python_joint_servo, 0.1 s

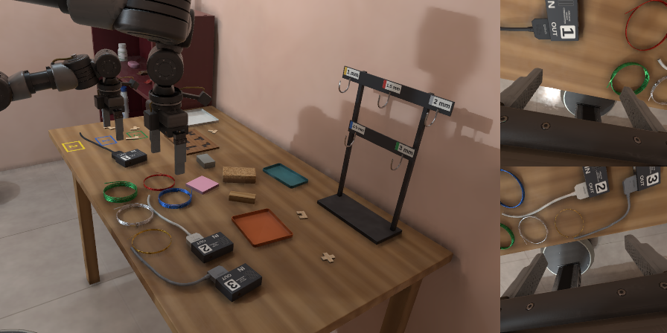R joints 84 40 -103 104 -75 -8 154, 486 -283 1043, 0 0 -100, 0 -100 0, 110. L joints 19 -5 -9 88 -5 -107 13, 517 167 937, 0 0 -100, -2 -100 0, 110. Torso joints 945. Base. Camera 121 -1048 1462, 55 70 -46, 81 -59 7
right.servo_j([1.471, 0.694, -1.799, 1.817, -1.306, -0.143, 2.684])
right.gripper.move(0.110)
left.servo_j([0.324, -0.079, -0.159, 1.539, -0.082, -1.873, 0.233])
left.gripper.move(0.110)
torso.move(0.945)
base.move(0.000, 0.000, 0.000)

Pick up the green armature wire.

right.servo_j([1.472, 0.693, -1.798, 1.819, -1.307, -0.143, 2.687])
right.gripper.move(0.070)
left.servo_j([0.323, -0.079, -0.157, 1.541, -0.081, -1.873, 0.231])
left.gripper.move(0.070)
